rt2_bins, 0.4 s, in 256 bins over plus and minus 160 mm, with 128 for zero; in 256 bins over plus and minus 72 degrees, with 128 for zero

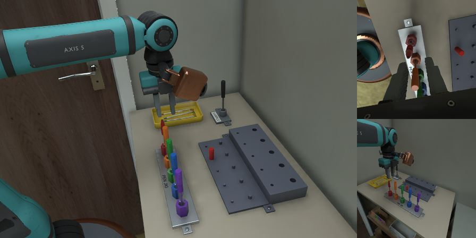R 436 108 173, 0 0 -100, 100 3 0, 28. Camera 363 -569 597, 13 82 -56, 97 -21 -8

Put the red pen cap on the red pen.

0 187 102 108 128 128 126 191
